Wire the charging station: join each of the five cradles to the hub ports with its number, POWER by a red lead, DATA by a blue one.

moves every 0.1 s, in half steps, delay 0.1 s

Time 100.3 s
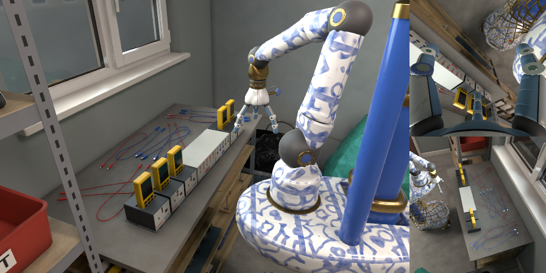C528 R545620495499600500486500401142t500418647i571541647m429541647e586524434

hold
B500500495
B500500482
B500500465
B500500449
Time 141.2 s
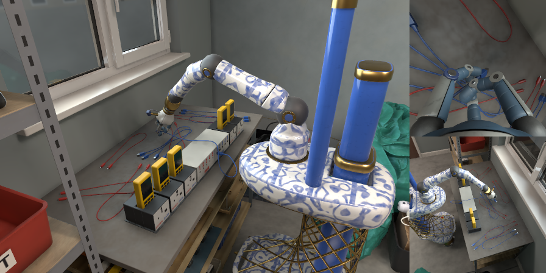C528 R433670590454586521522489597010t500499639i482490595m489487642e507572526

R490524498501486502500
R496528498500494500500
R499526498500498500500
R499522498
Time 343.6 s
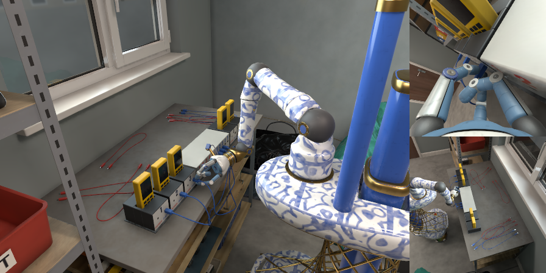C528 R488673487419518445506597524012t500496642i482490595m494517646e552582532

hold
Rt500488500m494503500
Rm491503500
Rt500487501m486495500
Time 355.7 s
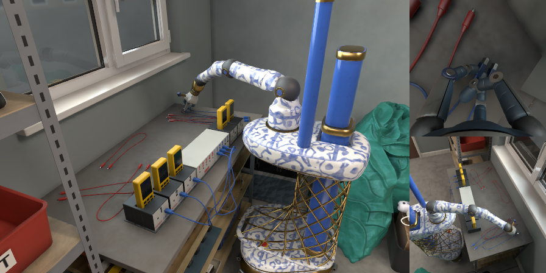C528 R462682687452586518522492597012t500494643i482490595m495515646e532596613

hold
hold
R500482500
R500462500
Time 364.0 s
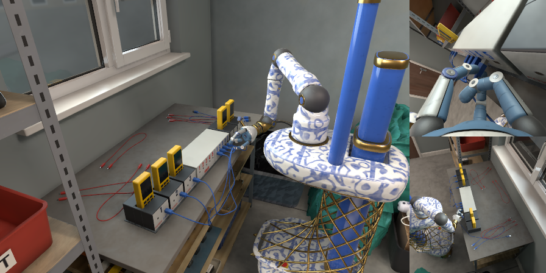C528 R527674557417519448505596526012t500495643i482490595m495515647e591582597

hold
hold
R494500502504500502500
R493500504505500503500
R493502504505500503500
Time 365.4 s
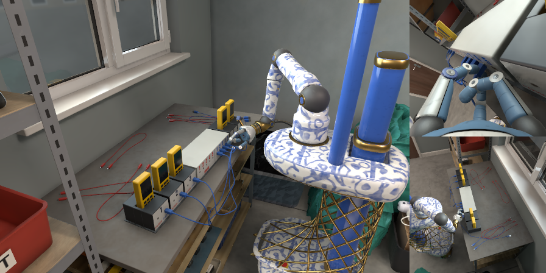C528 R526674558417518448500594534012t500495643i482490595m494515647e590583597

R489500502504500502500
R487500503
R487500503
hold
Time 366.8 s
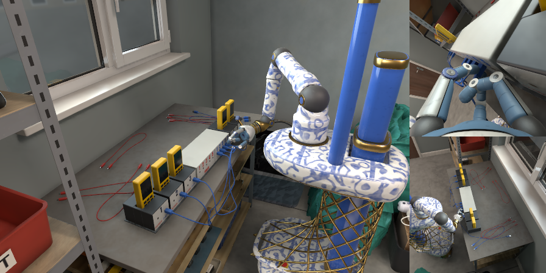C528 R525673558417520448505596528012t500495643i482490595m494516647e590582597

hold
Rt500490500m501494498
Rt500489498m496502500
Rt500487501m491498500
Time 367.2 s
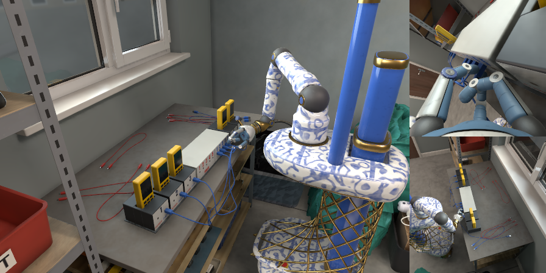C528 R525674558417520448506596527016t500489642i482490595m494516646e590582597

Rt500487500m485494500
Rt500486500m485491499
Rt500484501m488489499
Rt500483501m497489499
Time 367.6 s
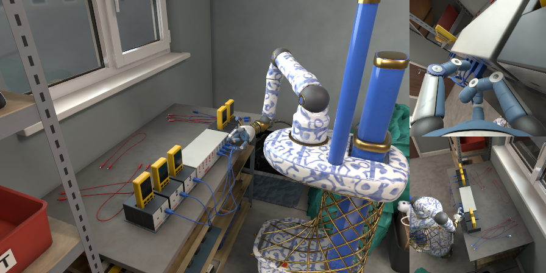C528 R525673558417519448505596527032t500472642i482490595m478508646e590582597

Rm507497501
Rt500494500m509503501
Rm509506500
Rt500500499m513509498
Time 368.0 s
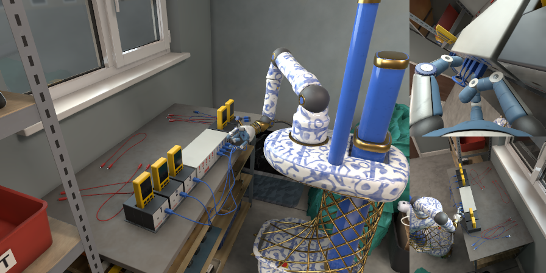C528 R525673557417519448505596527037t500461643i482490595m481507648e590582597

Rm515509497
Rt500501499m517508495
R500500506m518507494
R512498511m519506493
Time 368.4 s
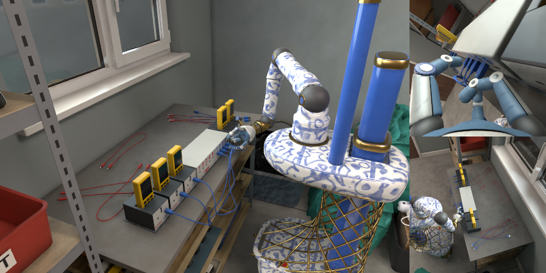C528 R526673557417519448505596527036t500461642i482490595m485510648e590582597

R527492519m520505492
R548486528m519501491
R563478530m507490494
R579474537m490492503
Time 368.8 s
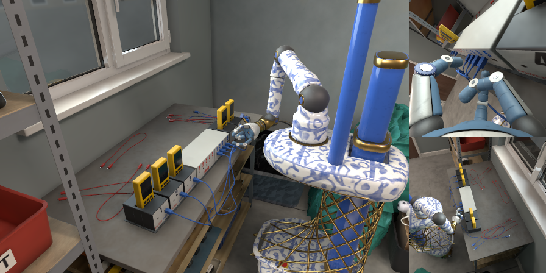C528 R535670562416520449506596527033t500462642i482490595m503514640e596578596

R587466543t500501500m484495506
R579446543500498500500m486499506
R564430537m491500503
R543430526
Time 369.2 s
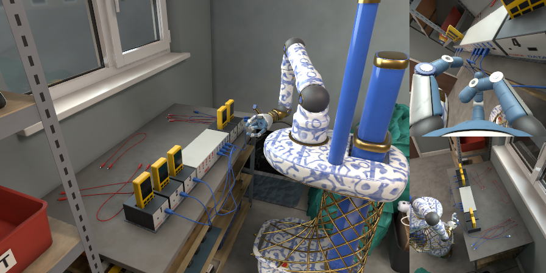C528 R552659571417520449506596528033t500462642i482490595m487509646e604566592

R527442516
R512468508
hold
R498498501
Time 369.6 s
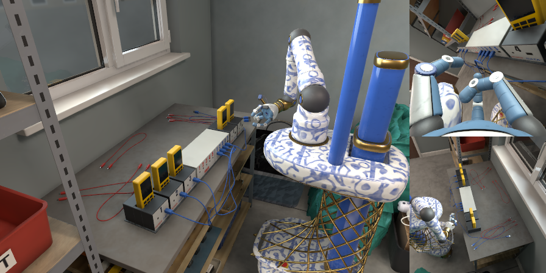C528 R556651573417520448506596528034t500462642i482490595m485509646e606560588

hold
hold
hold
R490488519507500496500
R481472543515500493500
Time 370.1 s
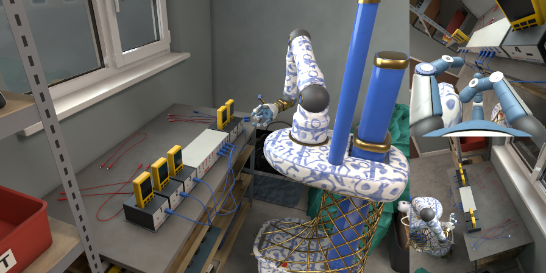C528 R555650574417522449507595529034t500463642i482490595m485509646e605558587

R471458564522502489500
R463448582528504484500
R456444593531504481500
R453444596533504483500
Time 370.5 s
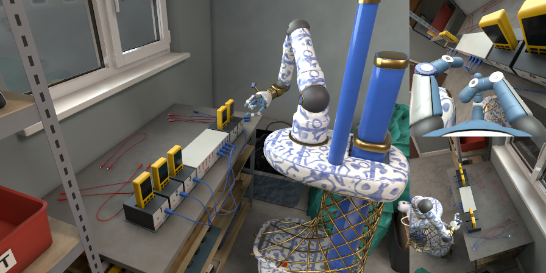C528 R548641591420541456518586547034t500463642i482490595m485509646e600546577

R451446600534504481500
R450454601536504480500
R445470602536506480500
R440488605537506479500
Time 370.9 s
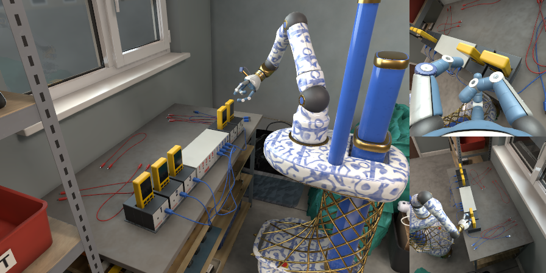C528 R537631614427562471531568566034t500463642i482490595m485509646e593541571

R439512600537506479500
R437534596537508479500
R437554589537508479500
R438568582537508479500
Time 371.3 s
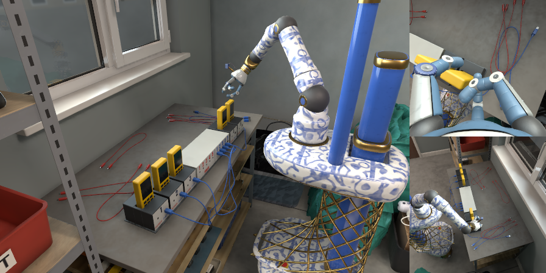C528 R524637635438578492542543580034t500463642i482490595m485509646e582547574

R440576578536508480500
R442582574534508478500
R442584574534508478500
R444582569533508480500
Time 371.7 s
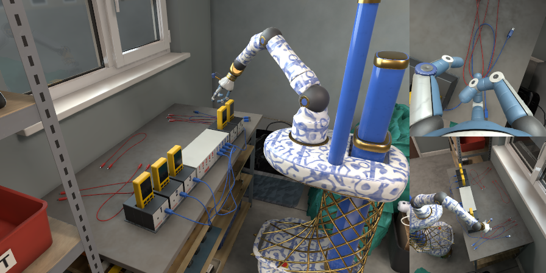C528 R511654653450586514551515585034t500463642i482490595m485509646e568560579

R455572558528506484500
R464560544524504488500
R473544533519504489500
R481532524513504491500
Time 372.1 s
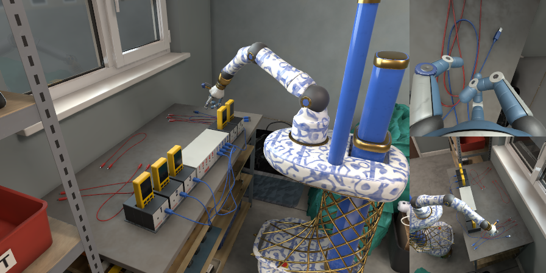C528 R503666664460587530554496584034t500463642i482490595m485509646e557574580

R492520512507502496500
hold
hold
hold
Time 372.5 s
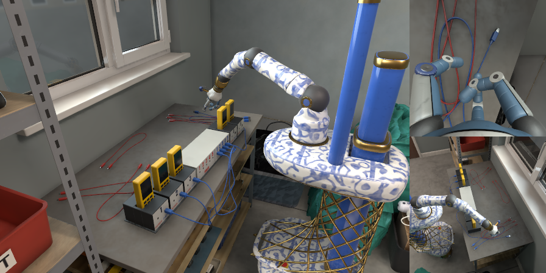C528 R501668666462586533555492583034t500463642i482490595m485509646e555577579

hold
R500500500 B506496500
B515490500
B524484500
B529481500
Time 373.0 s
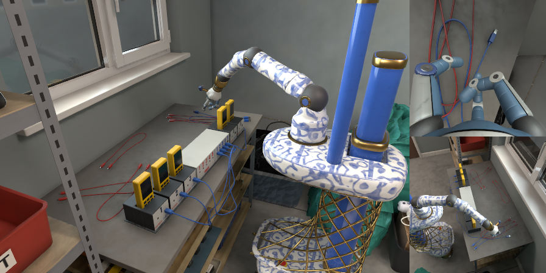C528 R499668670462586533555492583034t500463642i482490595m485509646e552577586

B528482500
B522485500
B513491500
hold
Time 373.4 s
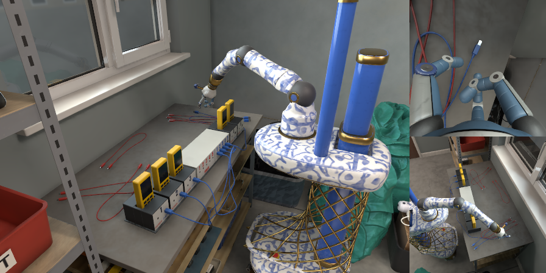C528 R493669682462586533555492583034t500463642i482490595m485509646e546577596

hold
hold
hold
hold
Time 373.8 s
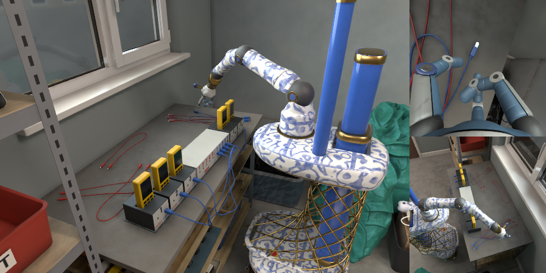C528 R492668682462586533555492583034t500463642i482490595m485509646e546577596

hold
Rm511494498
hold
hold
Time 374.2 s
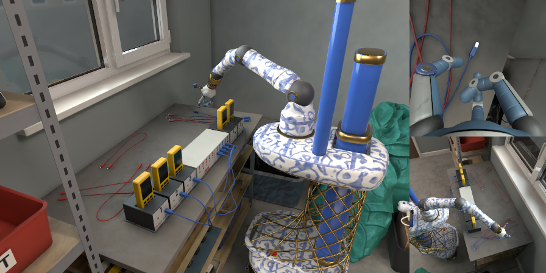C528 R492668682462586533555492583029t500463642i482490595m492505646e546577596

hold
hold
hold
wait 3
R488512508
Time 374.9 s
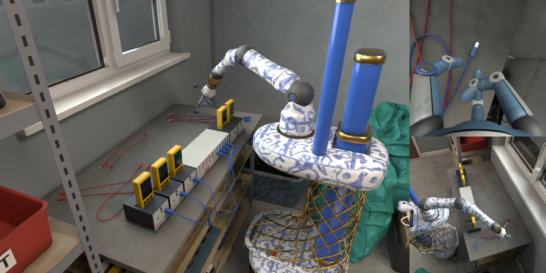C528 R492668682462586533555492583026t500463642i482490595m496503644e546577596

R476526518
R469538522500498500500
R470538520
R481536511
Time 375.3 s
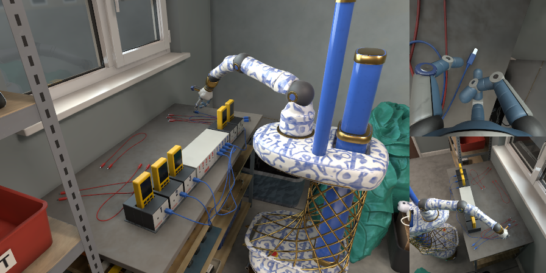C528 R486675686462587532554492584026t500463642i482490595m496503644e544591598

R491530505
R497522503
R500518503
R500514500
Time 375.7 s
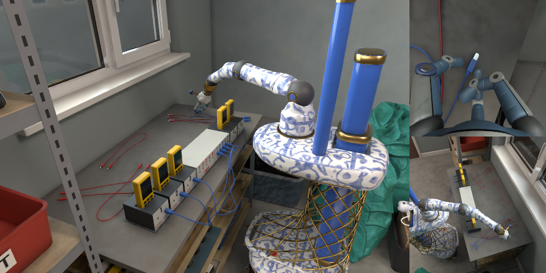C528 R485681687462586533554492584026t500463642i482490595m496503644e544597599

R500508500
hold
hold
R502500499t500501499
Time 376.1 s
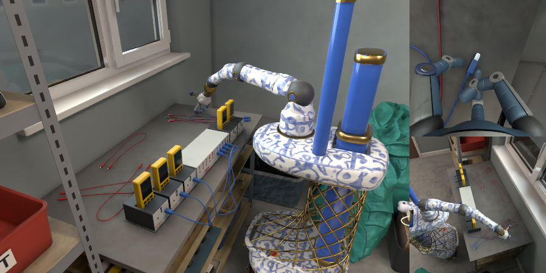C528 R485682687461586533554492584026t500463642i482490595m496503644e544598600

Rt500500499
R500500500
hold
Rt500498501
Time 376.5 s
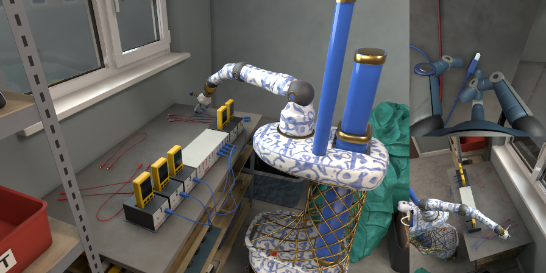C528 R485682687461586533554492584026t500463641i482490595m496503644e544598600

Rt500518499
Rt500515503
Rt500515502
Rt500517500
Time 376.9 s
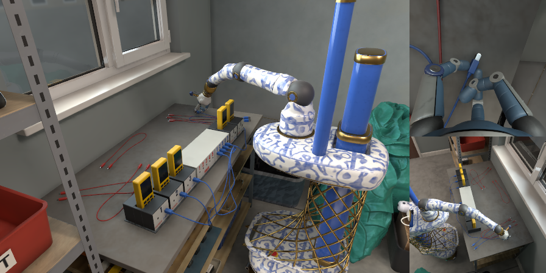C528 R485682687461586533554492584016t500477643i482490595m496503644e544598600

Rt500520496m500499500
Rt500519494m500496499
Rm501490497
Rm501482494
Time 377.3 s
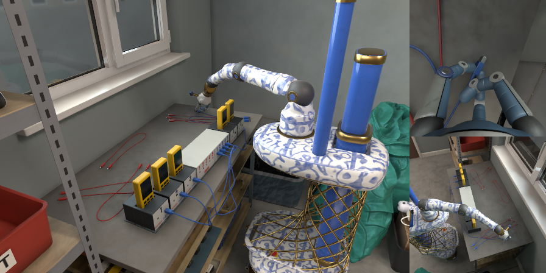C528 R485682687461586533554492584013t500488644i482490595m496510646e544597600

Rm505480492
Rm508479490
Rm510478488
hold
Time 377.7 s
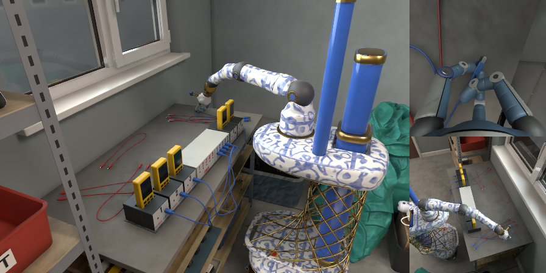C528 R485682687461586533554492584013t500487644i482490595m496509645e544597600

R500498500
R500480500
R500460500
R500446500
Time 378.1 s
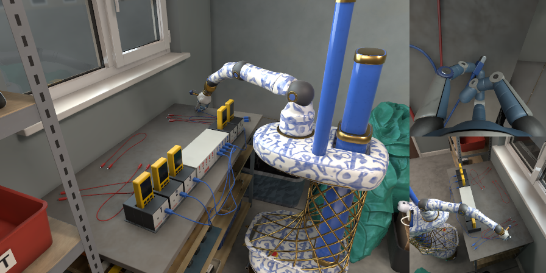C528 R485678687461586533554492584013t500487644i482490595m497509645e544594599

R500444500
R500452500
R500466500
R500482500
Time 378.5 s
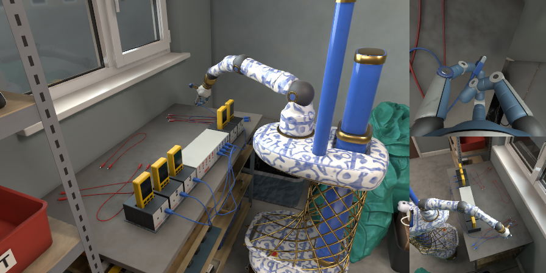C528 R485668687461586533554492584013t500487644i482490595m497509645e544587598

hold
hold
hold
R516482491493498504500
R534460478485498510500
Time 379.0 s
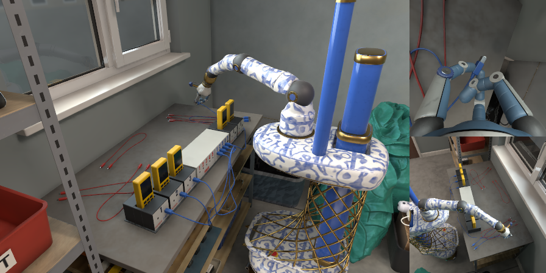C528 R486667686461586532554493584013t500487644i482490595m497509645e546585598

R558440466476496515500
R571428457470494518500
R582418454467494520500
R586416450467496520500
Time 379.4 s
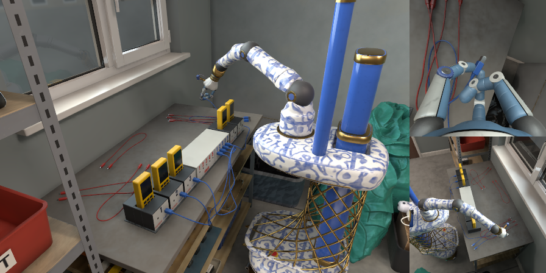C528 R498654678450585516551514585013t500487644i482490595m497508645e559567599

R588416448469494519500
R590418449470494518500
R593420449473496515500
R593422446475496514500
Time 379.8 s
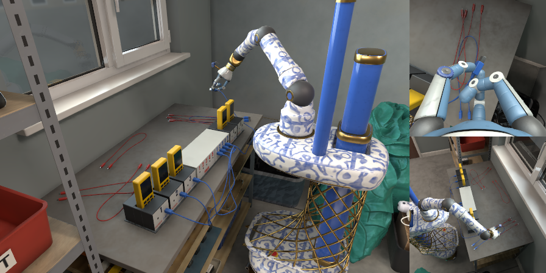C528 R517636666439579497545538581013t500487644i482490595m497508645e575552596

R595428445476494512500e550456475
R596434443476494512500
R598442439479496513500
R603450435479496513500
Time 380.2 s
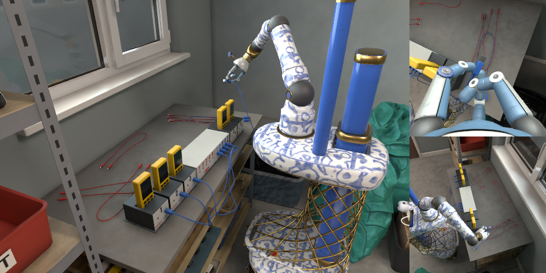C528 R537621654431571484539554575013t500487644i482490595m497508645e586542589

R603460430478496511500
R603472427478496511500
R601484418478496511500
R596496412476496512500
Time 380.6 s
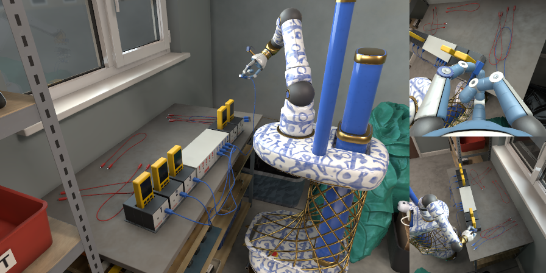C528 R559613638426561473532567567013t500487644i482490595m497508645e596536583

R585512406476496512500
R573532401475494514500
R553554399473494515500
R530572403472496513500
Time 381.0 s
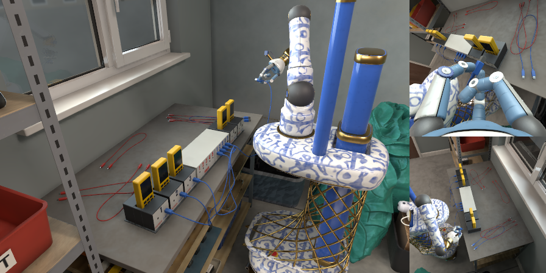C528 R576617616421548463523580555013t500487644i482490595m497508645e603537583

R500588411472496513500
R475600422472496513500
R457606437475496514500
R447606445476496512500
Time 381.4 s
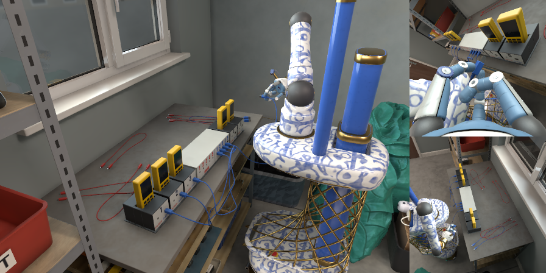C528 R574637598417530453512592537013t500487644i482490595m497508645e606550596

R442604447478496511500
R440602451479498510500
R441598456479500510500
R445588460482500510500
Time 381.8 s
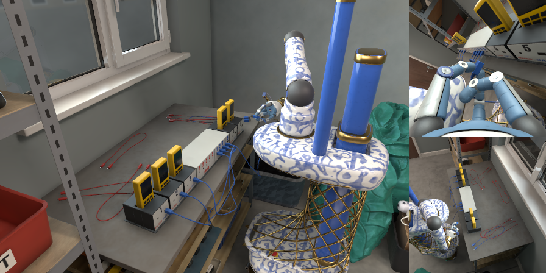C528 R561659587416513447502598521013t500487644i482490595m497508645e605575611

R456570467487500506500
R468552478491500502500
R474530494496500501500
R475514508
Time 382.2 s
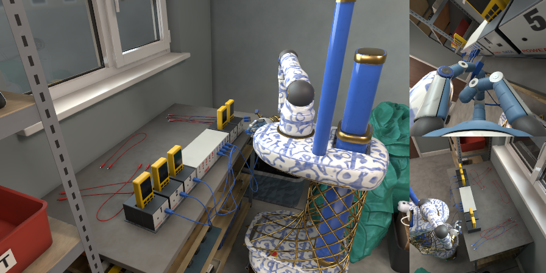C528 R552673581416503446496599511013t500487644i482490595m497508645e602591616

R479506510
R485502507
R492498507
R497498503
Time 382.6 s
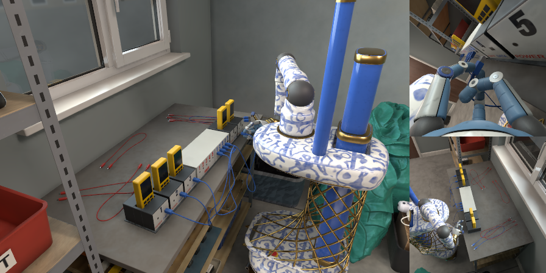C528 R548674583416503446496599511013t500487644i482490595m497508645e600591616

hold
hold
hold
hold
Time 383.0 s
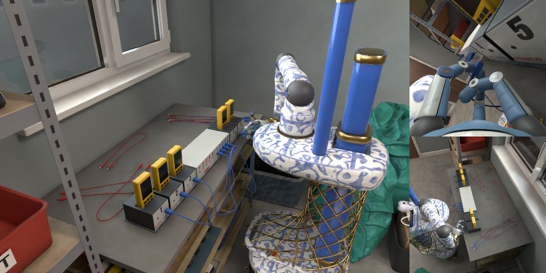C528 R548674583416503446496599512013t500487644i482490595m497508645e600591616

hold
hold
hold
hold
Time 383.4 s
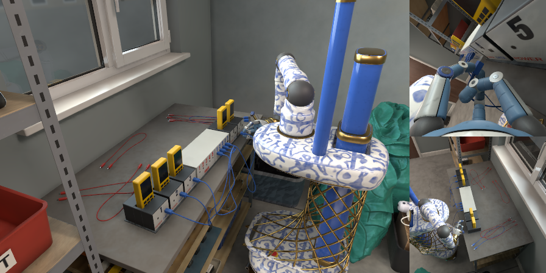C528 R548674583416503446496599512013t500487644i482490595m497508645e600591616

hold
R497506503499500498500
R493510504496500498500
R488508505
R488502505
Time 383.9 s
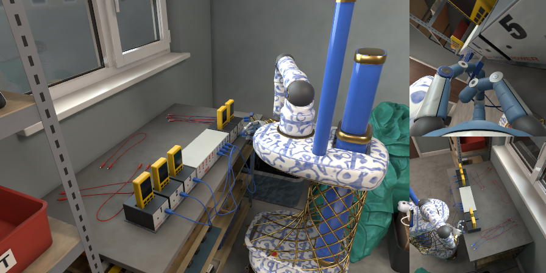C528 R546676584416503446497599510013t500487644i482490595m497508645e599593617

R493500504
R495500504
hold
hold
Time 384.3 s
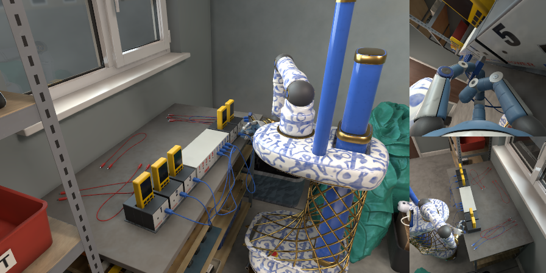C528 R545676585416503446497599510013t500487644i482490595m497508645e599593617

hold
R496500501499502498500
R493500504
R491498505
R493498504
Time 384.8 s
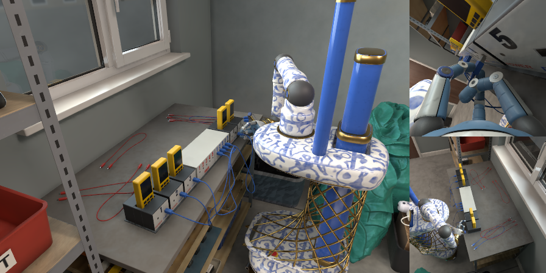C528 R544676585415503447498600509013t500487644i482490595m497508645e598593617

R494500502
R494500502
hold
hold
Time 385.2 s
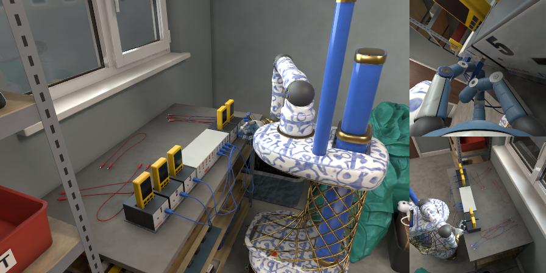C528 R543676586416503447498600509013t500487644i482490595m497508645e598593617

hold
R494500502503500500500
R493500504505500503500
R490500503507500505500
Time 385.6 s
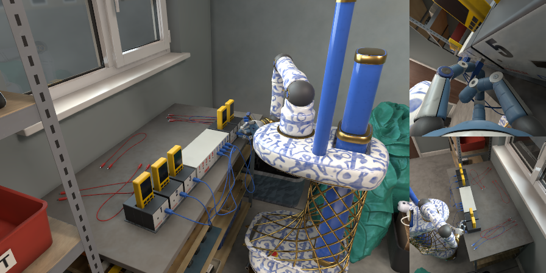C528 R542676586416503447497599511013t500487644i482490595m497508645e597593617

R490500503507500505500
R490500503505500503500
R490500503505500503500
R490500503
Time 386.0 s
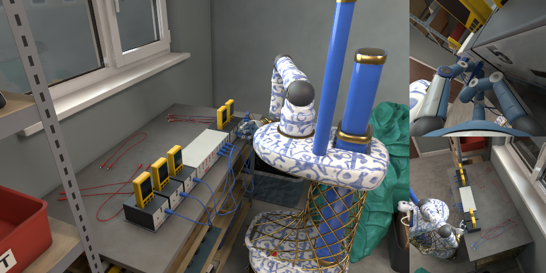C528 R541676587416503446494599516013t500486645i482490595m496508645e597593617

R491500502503500503500
hold
R493500501
hold
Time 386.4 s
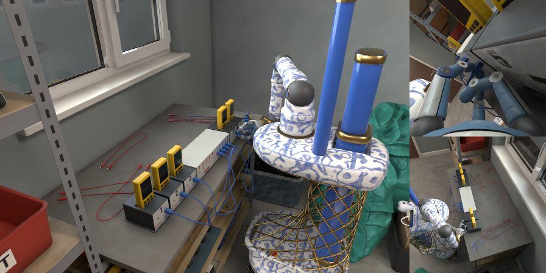C528 R541676587416503446493598517013t500486645i482490595m496508645e597594617

hold
R493500501
R491500502
hold
R493500501499502498500
